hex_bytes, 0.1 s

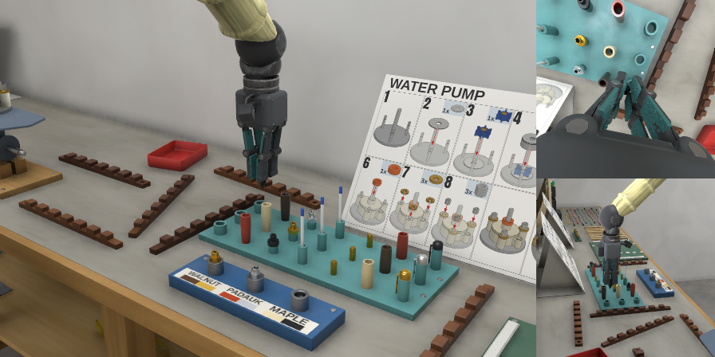R -11 398 1064, 1 100 0, -79 0 61, 9. Base. Camera 509, 0 37 93, 100 0 0

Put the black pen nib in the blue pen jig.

8C272F7D3800800800FFF800800800
